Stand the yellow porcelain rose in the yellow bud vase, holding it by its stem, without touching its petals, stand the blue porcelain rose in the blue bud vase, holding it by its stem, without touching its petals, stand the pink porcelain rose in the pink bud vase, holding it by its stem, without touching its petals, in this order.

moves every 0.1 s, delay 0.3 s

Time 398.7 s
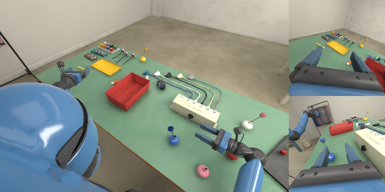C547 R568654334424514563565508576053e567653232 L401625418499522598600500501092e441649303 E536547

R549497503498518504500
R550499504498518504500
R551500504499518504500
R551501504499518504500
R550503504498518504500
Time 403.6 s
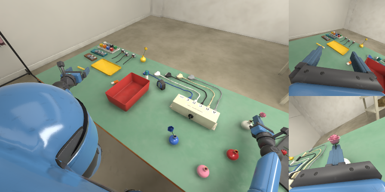C547 R658665361530514594587536467001e587640247 L401625418499522598600500501092e441649303 E536547

R501492500503493498500
R500487500502496493500
R498486499501498489500
R498491499500500492500
hold
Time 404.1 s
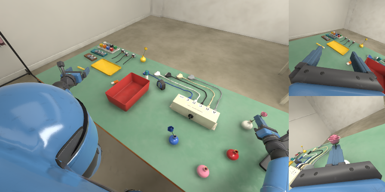C547 R658663361511506599592537488001e596633251 L401625418499522598600500501092e441649303 E536547

hold
R501499500
R500498500
R500493500500500497500
R499488500500500494500
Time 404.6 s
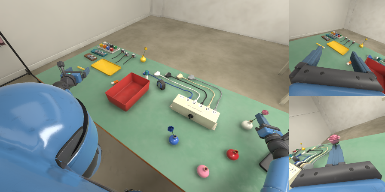C547 R658659361510504599596527489001e595634250 L401625418499522598600500501092e441649303 E536547

R497483500500500491500
R495479500501499489500
R496474501501497492500
R494472500501494497500
R479479491502489498500
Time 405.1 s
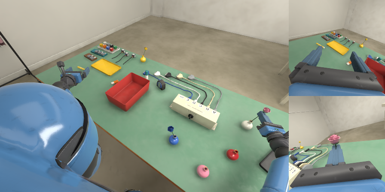C547 R657653361510503599598517489001e594636249 L401625418499522598600500501092e441649303 E536547

R462489480503486498500
R453496473502488499500
R451497470501489499500
R450498469501490498500
R451499469501491498500
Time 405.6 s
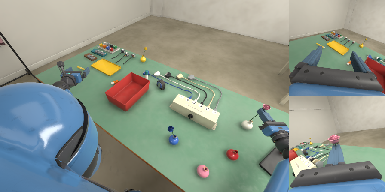C547 R645643355494499600599510506001e591640244 L401625418499522598600500501092e441649303 E536547

R452500469501491499500
R453499469501491499500
R453499468501492499500
R452499468500492499500
R452499468500491499500
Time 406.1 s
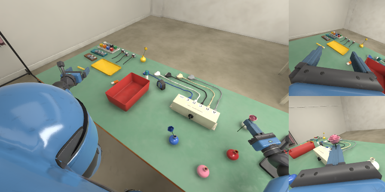C547 R619642338477499597597507523001e575652229 L401625418499522598600500501092e441649303 E536547

R453499467500491498500
R454499467500492498500
R454499466500491498500
R454500466500490498500
R456501466499490498500
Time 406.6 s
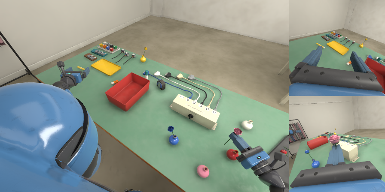C547 R596642322465500594594505535001e559658215 L401625419499522598600500501092e441649303 E536547

R462502470499491498500
R469504474499491498500
R479508481498491498500
R488510488498493498500
R495507494499496499500
